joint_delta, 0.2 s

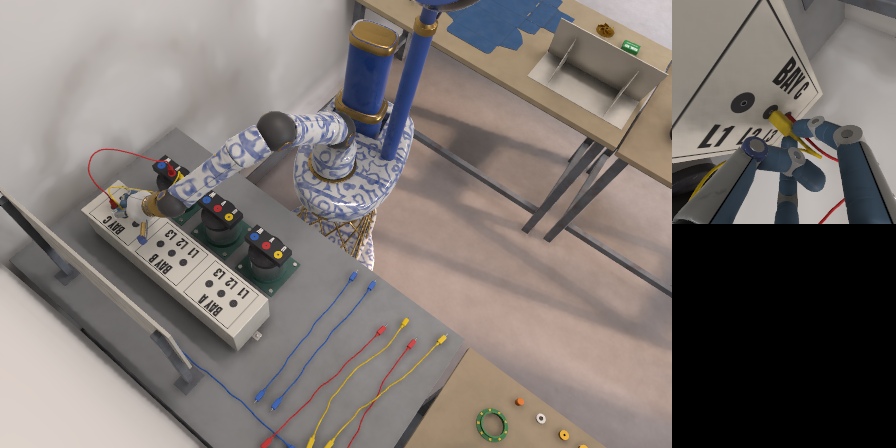R joints 13 44 -24 85 -45 35 93, 534 -441 171, 4 -75 -67, 4 -66 75, 23, tips 0 27 100, 11 12 143, -8 12 143. Torso joints 512. Base. Camera 1003 319 1488, -47 -13 -87, -42 91 8

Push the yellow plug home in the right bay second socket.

R514500513489514509477483t500501500i485486490m513486490 T499 B500500500
